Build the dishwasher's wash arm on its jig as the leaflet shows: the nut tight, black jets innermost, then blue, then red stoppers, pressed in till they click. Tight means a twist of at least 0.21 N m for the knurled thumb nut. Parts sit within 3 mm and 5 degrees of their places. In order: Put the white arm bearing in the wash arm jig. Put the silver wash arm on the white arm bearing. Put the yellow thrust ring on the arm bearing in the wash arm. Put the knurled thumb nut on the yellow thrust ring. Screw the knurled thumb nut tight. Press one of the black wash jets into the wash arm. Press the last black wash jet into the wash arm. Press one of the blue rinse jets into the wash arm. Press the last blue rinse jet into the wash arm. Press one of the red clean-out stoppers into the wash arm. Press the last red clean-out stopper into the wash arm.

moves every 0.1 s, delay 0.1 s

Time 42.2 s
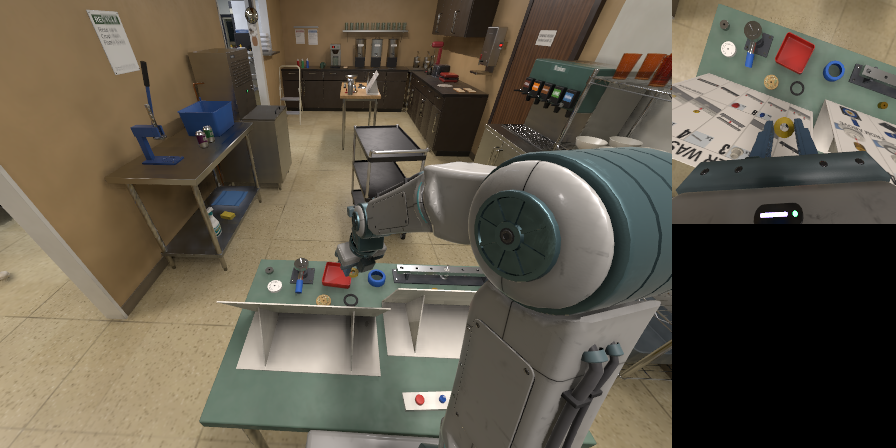C538 R513635370489595529594500534029e534528281

R552517526501511499500
R551517525501511500500
R551518525501511500500
R552517525502511500500
R552518524502511499500
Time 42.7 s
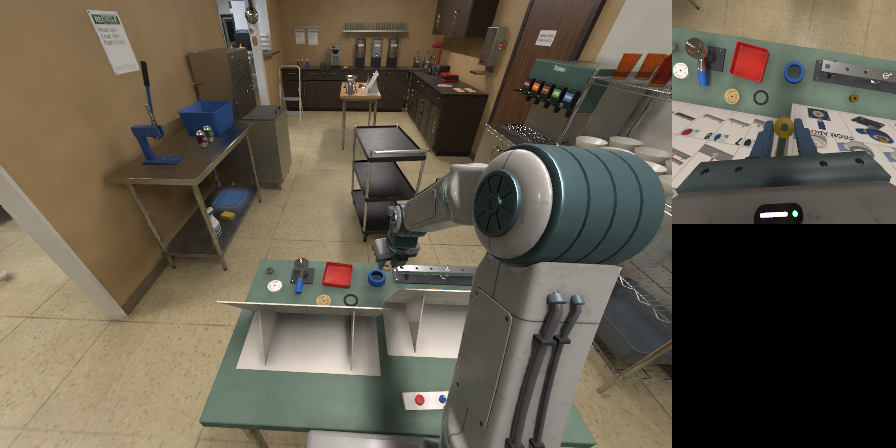C538 R539643382495595532599499516029e541532294

R552518524502510500500
R552517525501510500500
R552516526501510500500e524518524
R551515526502510500500
R551515527502509500500
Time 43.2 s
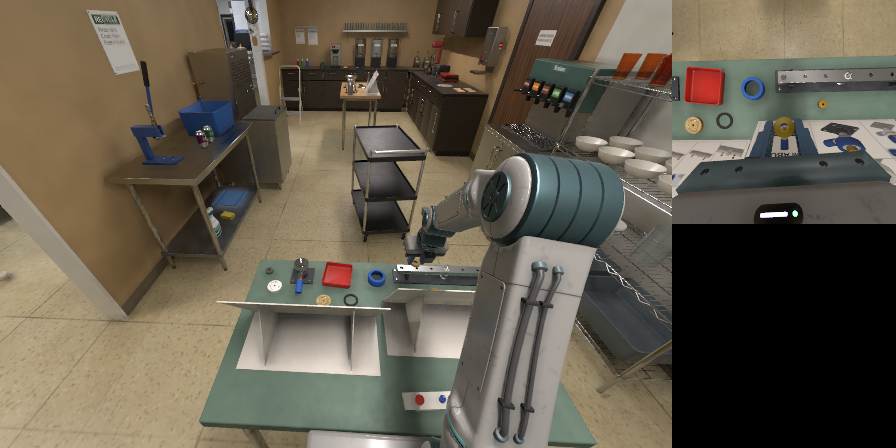C538 R565652394502594534600499498029e551540306

R551514528502509500500
R550514529502508500500
R549514530502508500500
R548516531502508500500
R546520531502507500500
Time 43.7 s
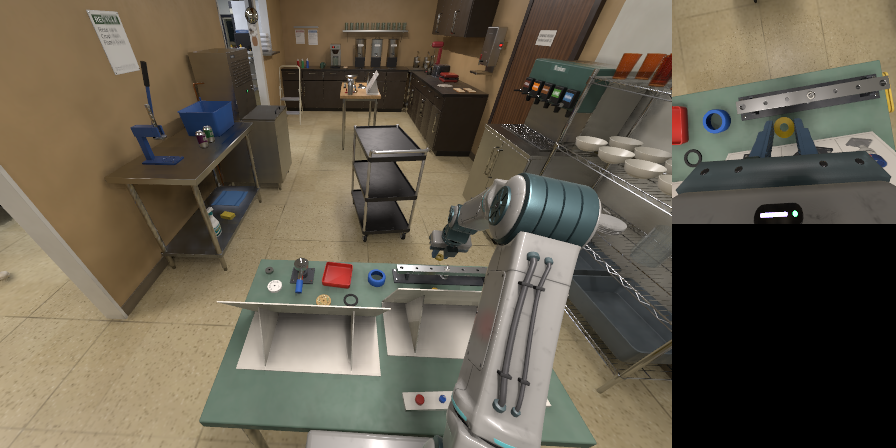C538 R591659408506593536599500483029e563552318

R540526527502506500500
R532530521502505500500
R519527513
R508521506
R501512502
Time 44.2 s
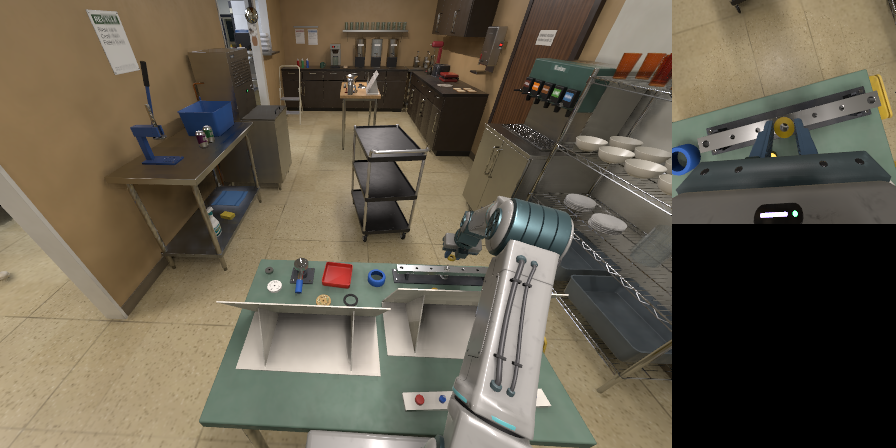C538 R607672418509592537597500476029e573569328

R500507500
R499504500
R499503499
hold
R500501500
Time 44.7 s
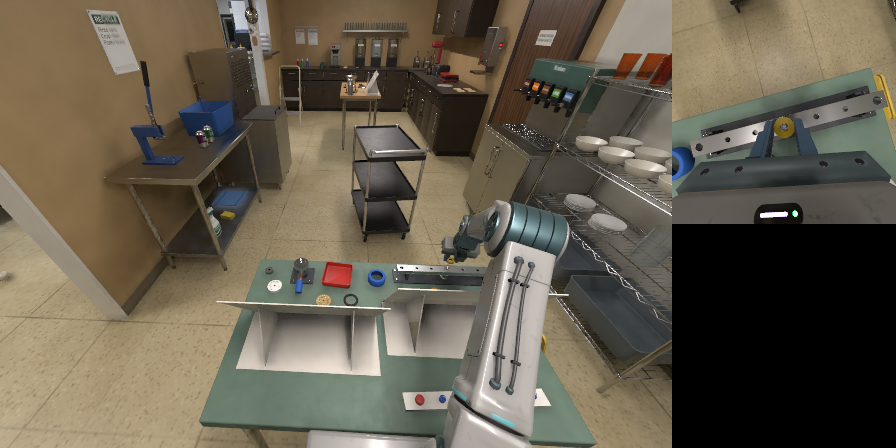C538 R607676418509592537597500476029e574571330

hold
hold
hold
R500505500
R501510500
R501515500
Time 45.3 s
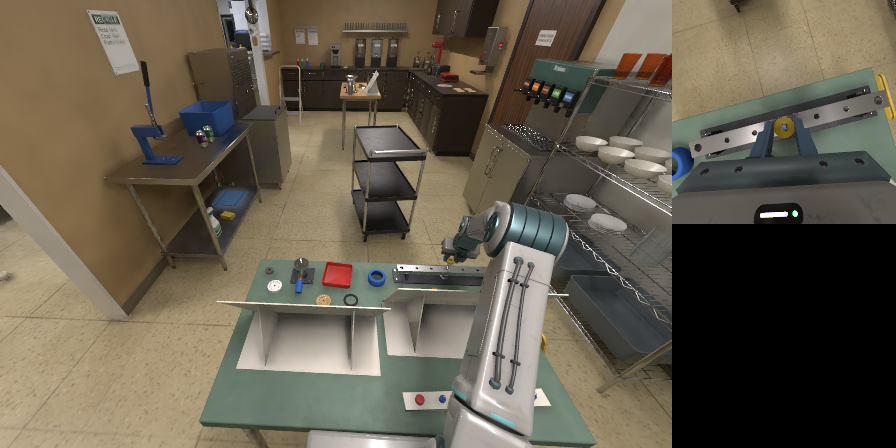C538 R607677418509592537597500476029e574572330

R501515500
R500517500
R500518500
R500515500
R500510500
